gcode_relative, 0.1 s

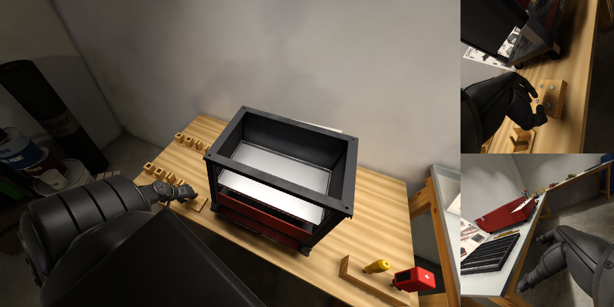R 360 -519 239, 90 5 -43, 5 -100 0, 81, tips 13 -10 103, 18 85 105, 3 89 105, -11 90 102, -24 87 86. L 302 472 53, 11 15 -98, -90 42 -3, 8, tips 14 -25 90, 15 -54 91, 5 -36 63, -8 -34 56, -18 -33 50. Base. Head 41 49. Camera 109 52 856, 50 43 -75, 66 -75 0

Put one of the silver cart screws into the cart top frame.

T2 G91 G1 X0.0 Y0.0 Z0.0 A0.0 B0.0 C0.0 S8.2
